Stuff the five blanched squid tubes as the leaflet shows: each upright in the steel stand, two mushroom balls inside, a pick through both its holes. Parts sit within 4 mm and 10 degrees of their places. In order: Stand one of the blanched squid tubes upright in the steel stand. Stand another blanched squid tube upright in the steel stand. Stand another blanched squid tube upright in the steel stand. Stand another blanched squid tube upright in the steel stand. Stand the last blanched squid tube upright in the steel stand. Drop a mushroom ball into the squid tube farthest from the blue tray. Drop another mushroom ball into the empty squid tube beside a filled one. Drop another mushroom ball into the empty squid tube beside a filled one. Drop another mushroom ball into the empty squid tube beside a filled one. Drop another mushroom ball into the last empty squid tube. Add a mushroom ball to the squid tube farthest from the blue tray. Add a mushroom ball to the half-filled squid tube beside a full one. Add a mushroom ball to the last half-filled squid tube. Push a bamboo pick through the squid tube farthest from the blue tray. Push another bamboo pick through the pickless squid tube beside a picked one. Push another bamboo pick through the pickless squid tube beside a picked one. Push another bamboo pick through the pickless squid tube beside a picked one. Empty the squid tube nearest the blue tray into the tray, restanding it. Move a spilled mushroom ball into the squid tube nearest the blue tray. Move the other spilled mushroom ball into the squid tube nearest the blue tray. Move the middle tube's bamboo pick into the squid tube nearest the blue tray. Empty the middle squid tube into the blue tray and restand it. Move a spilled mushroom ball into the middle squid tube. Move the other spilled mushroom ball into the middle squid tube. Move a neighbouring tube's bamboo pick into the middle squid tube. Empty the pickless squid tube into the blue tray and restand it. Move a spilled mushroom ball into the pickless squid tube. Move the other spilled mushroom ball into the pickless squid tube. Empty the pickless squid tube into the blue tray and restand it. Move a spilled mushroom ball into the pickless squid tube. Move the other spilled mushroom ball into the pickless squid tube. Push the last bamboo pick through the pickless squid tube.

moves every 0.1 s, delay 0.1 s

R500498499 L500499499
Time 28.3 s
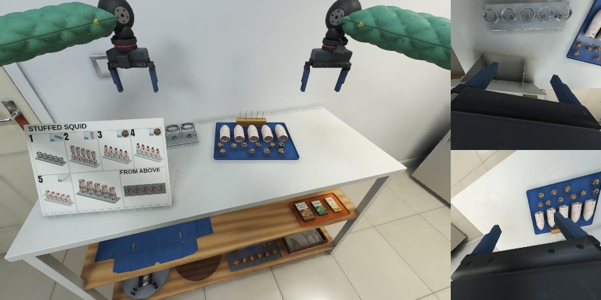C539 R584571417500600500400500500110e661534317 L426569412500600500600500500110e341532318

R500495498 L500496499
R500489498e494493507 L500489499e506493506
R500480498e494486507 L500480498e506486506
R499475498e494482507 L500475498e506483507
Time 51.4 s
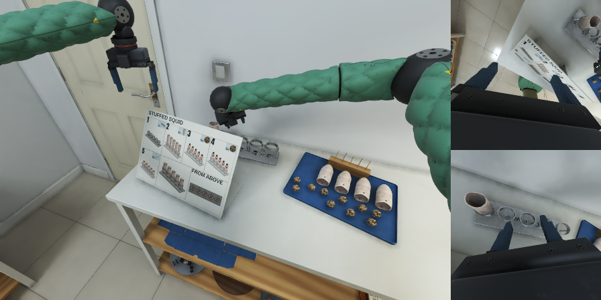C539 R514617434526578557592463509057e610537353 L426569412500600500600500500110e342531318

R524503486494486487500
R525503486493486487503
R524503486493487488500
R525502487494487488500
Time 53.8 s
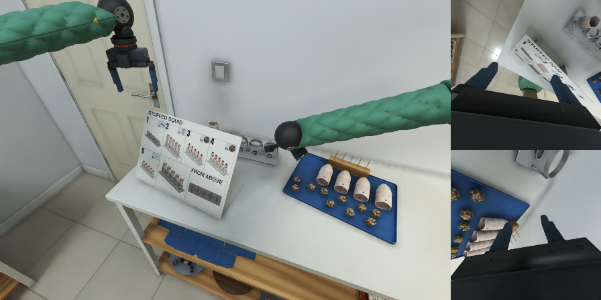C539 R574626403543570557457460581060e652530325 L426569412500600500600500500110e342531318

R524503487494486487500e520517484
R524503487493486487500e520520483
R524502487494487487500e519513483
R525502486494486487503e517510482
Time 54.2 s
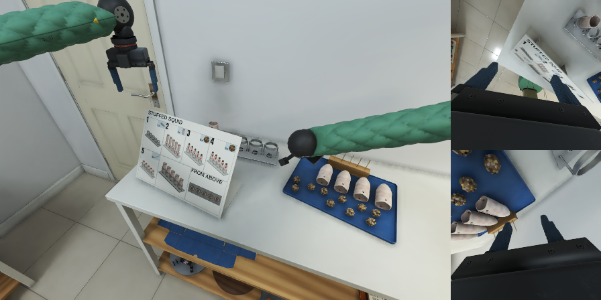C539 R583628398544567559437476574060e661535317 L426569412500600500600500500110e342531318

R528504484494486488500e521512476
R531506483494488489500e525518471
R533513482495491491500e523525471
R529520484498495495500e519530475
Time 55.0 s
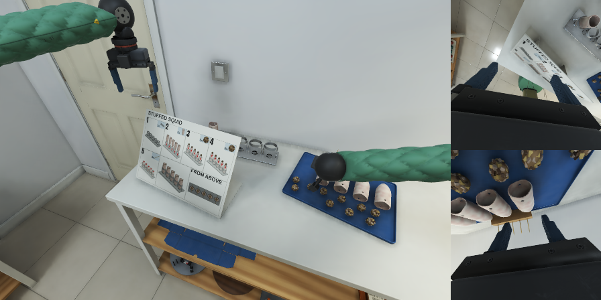C539 R602639389544564563418500557063e677549297 L426569413500600500600500500110e341532319

hold
hold
hold
hold
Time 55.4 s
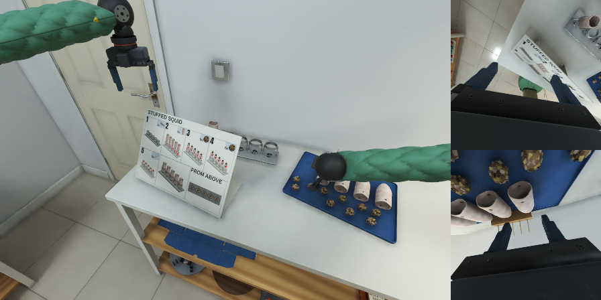C539 R602638388544564563418500557063e678549297 L426569412500600500600500500110e342531319

R499499500
R498499500
hold
hold
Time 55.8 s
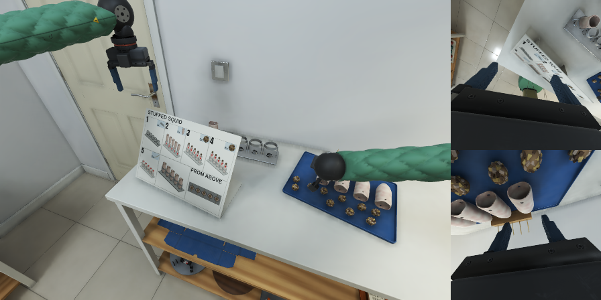C539 R602638389544564563418500557063e677549297 L426569413500600500600500500110e342531319

hold
R500507499500499500500
R499517500
R499526500
R499529499
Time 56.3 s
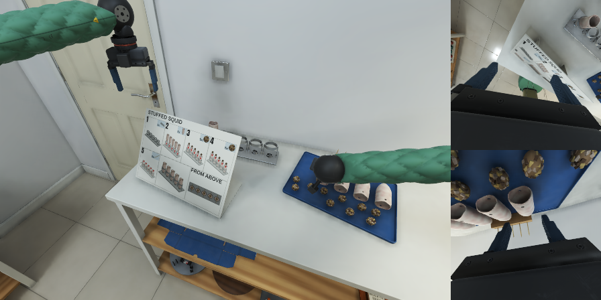C539 R602642389543564563418500557063e677550299 L426568413500600500600500500110e342531319

R500524499
R500517499e493507512
R499509498e494503510
hold
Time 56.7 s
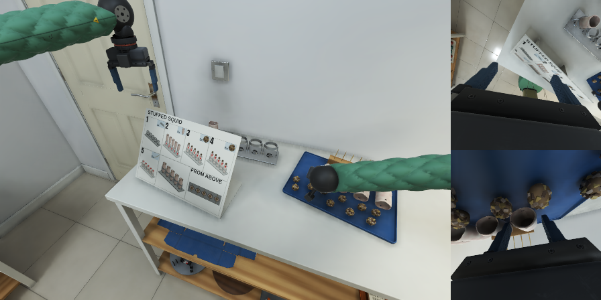C539 R602653389543564563418500557063e675555301 L426569412500600500600500500110e342531319

hold
R500498499500500500479
hold
hold
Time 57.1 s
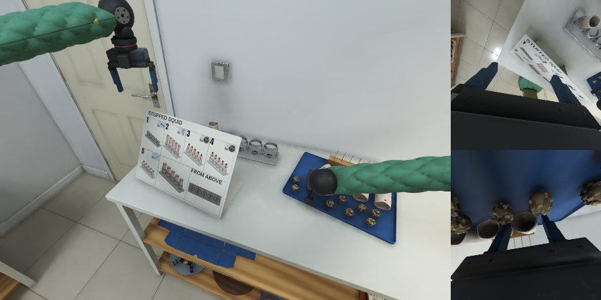C539 R602654389543564563418500557063e675555302 L426569412500600500600500500110e342531319

hold
hold
hold
R500486499500500500490
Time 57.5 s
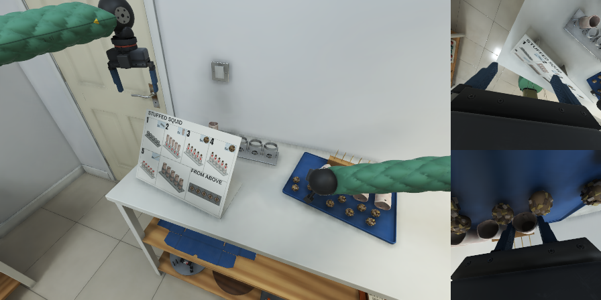C539 R602654389543564563418500557045e675555302 L426569412500600500600500500110e342531319

R499471500500500500490
R497456501500500500490
R493450502500500500490e500479499
R482454509503503503490
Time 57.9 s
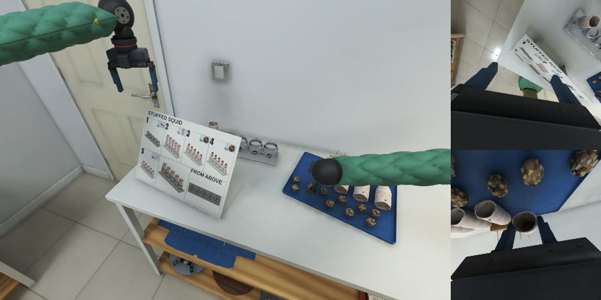C539 R601644389543565563417500557044e676552299 L426569412500600500600500500110e341531318

R471463516505506506500
R470478518506509509500
R474487516508511511500
R478492512509512512500
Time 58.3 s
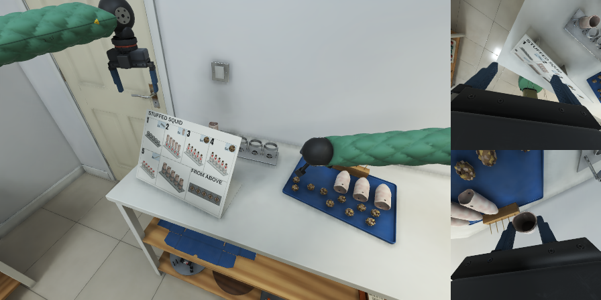C539 R592629395543565563423490563044e672547305 L426569413500600500600500500110e342531319

R480492510509512512500
R482493509509512512500
R481493510509512513500
R480494510509512513500e482507521
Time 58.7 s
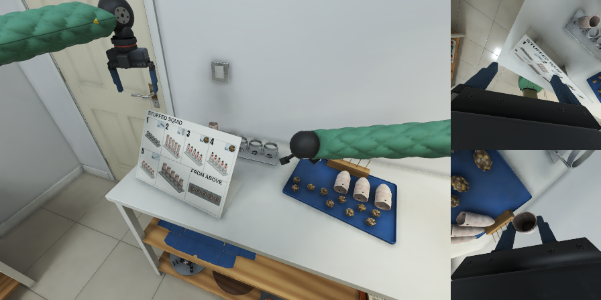C539 R582626400543564564441466574044e667549312 L426569412500600500600500500110e341531318

R480493511509512513500
R480493511509512513500
R481493511508512513500
R481493510508512513500
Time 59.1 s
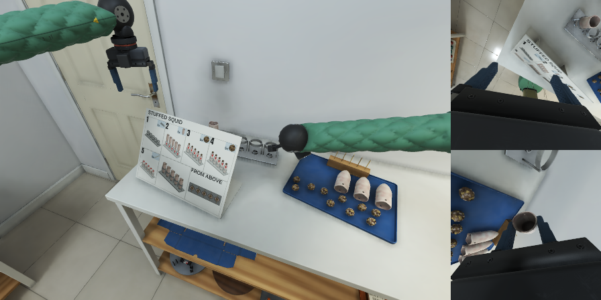C539 R575624405542564564460450577044e662551319 L426569412500600500600500500110e342531318

R481493510508512513500
R481493510508512513500
R481493511508512513500
R481494511508512513500
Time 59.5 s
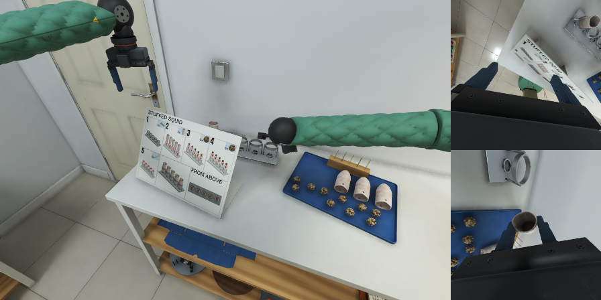C539 R566621410541565564489434575044e657555324 L426569412500600500600500500110e342531318

R481493510508511513500
R481493510507512513500
R481493510507512514500
R481493510508512514500e481510515
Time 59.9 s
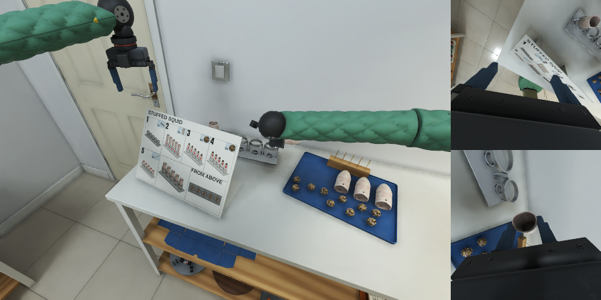C539 R559619414540566564511428568044e651560329 L426569412500600500600500500110e342531318

R481493510508512513500
R481492510507512513500
R481494510506512513500
R482494511507512514500
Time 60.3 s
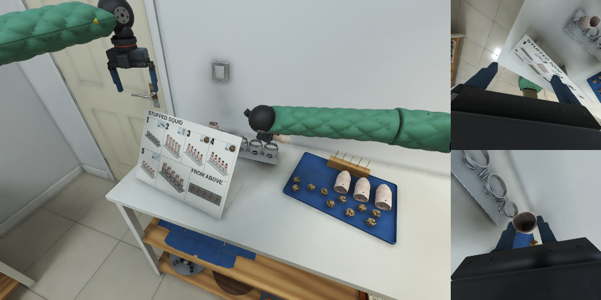C539 R549617420537568563541427554044e645564334 L426569412500600500600500500110e342531318

R481493511507512514500
R482494510507512514500
R481493510506512514500
R482493510506512514500
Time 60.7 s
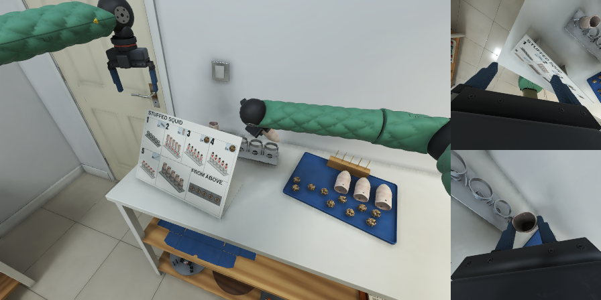C539 R541615425535569563564433538044e639569339 L426569412500600500600500500110e342531318

R481493510506512514500
R482493510506512514500
R481493510506513514500
R481493510505513514500
